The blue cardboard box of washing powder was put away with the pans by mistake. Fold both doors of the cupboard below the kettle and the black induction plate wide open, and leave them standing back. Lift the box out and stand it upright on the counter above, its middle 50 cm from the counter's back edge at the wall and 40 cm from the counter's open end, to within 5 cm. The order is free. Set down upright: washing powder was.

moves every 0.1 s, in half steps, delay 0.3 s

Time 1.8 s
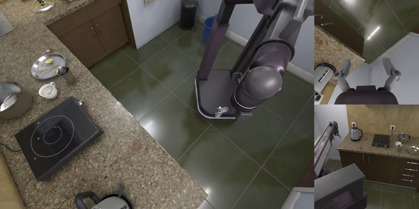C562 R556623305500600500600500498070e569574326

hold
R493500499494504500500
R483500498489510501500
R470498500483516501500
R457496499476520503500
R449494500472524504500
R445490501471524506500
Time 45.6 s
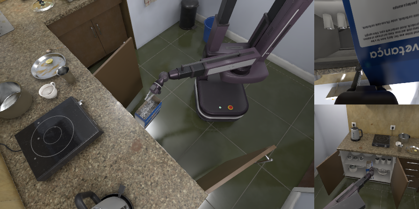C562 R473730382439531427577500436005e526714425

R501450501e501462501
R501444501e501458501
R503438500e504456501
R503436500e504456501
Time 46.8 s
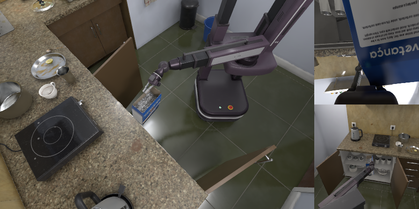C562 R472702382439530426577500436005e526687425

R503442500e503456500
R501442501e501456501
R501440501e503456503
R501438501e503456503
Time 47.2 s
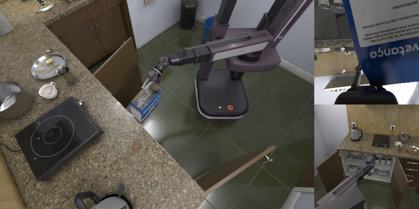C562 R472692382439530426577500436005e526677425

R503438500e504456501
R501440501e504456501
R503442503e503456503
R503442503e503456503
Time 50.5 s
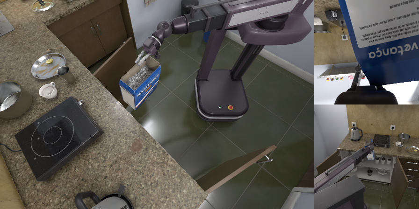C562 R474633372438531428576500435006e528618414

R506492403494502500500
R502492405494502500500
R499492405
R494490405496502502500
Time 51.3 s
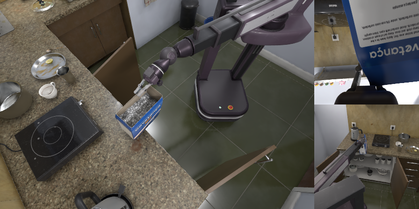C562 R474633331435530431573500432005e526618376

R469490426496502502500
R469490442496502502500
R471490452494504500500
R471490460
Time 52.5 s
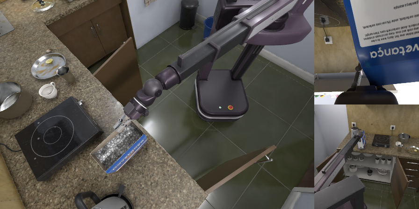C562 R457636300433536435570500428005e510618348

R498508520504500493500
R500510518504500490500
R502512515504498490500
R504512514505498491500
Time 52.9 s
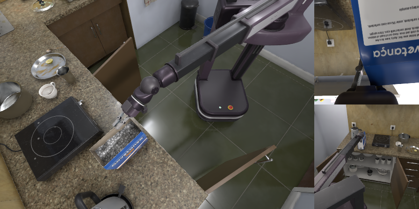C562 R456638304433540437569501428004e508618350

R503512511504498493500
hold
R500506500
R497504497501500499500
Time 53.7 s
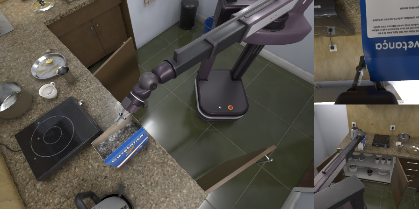C562 R456640308437547438569499428003e507618353

hold
R501494501496500502500
hold
hold
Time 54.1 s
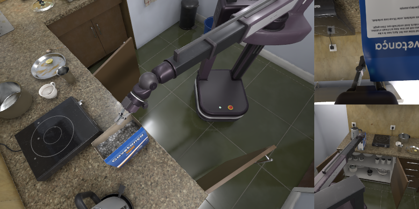C562 R456640308437546438570499428003e507618353

hold
R503492503496500502500
hold
hold
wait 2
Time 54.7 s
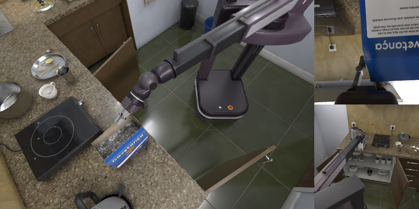C562 R456640308437546437570499429003e507618354

R501498501500500500522
hold
hold
hold
hold
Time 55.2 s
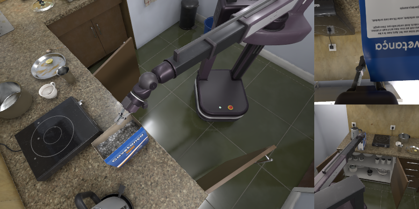C562 R456640308437546438570500429010e507618354

R500500500
hold
R500500497501502501500
R503494500499502504500
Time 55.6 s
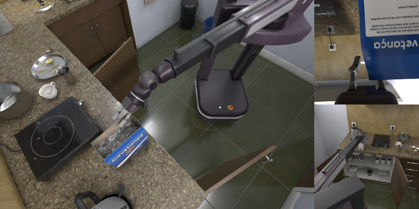C562 R456640308437546437570499429028e507618354

R509486505493502507500
R516480515491500510500
R525476523489500512500
R533474532489500512500
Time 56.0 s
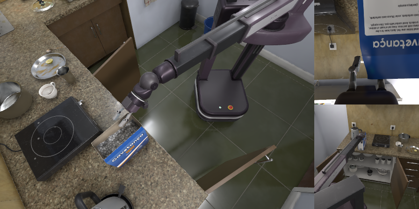C562 R457639308435543437569500428028e508618354

R540476539489500512500
R549480547492500509500
R557488554495500506500
R562494559
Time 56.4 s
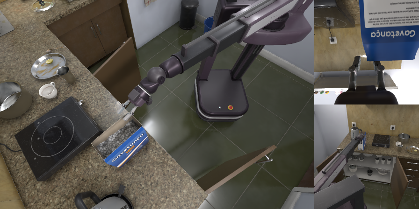C562 R464634315432532435569500428028e517618362

R567498563
R564500561
R552500550
R534500534
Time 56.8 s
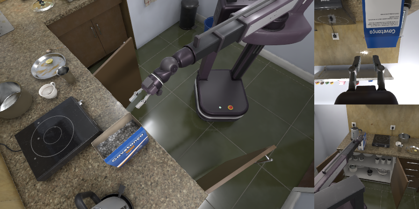C562 R477632328431529434569500428028e531618375

hold
R501500501
hold
hold
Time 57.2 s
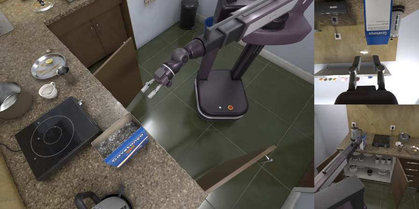C562 R485632336431529434569500428028e539618382

hold
hold
hold
hold
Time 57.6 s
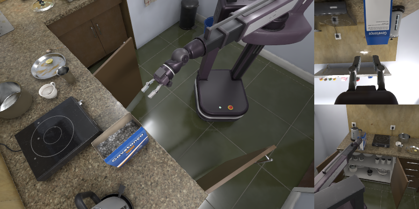C562 R485632335431529434569500428028e539618382

hold
hold
hold
hold
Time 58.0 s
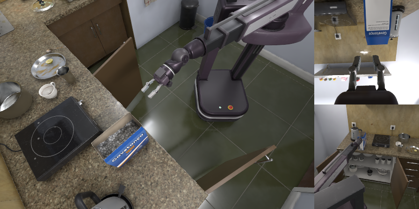C562 R485632335431529434569500428028e539618382

hold
hold
hold
hold
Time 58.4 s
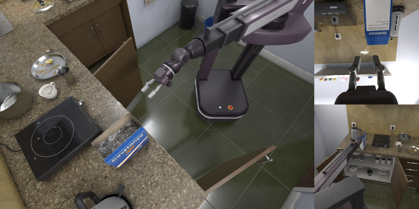C562 R485632335431529434569500428028e539618382

done
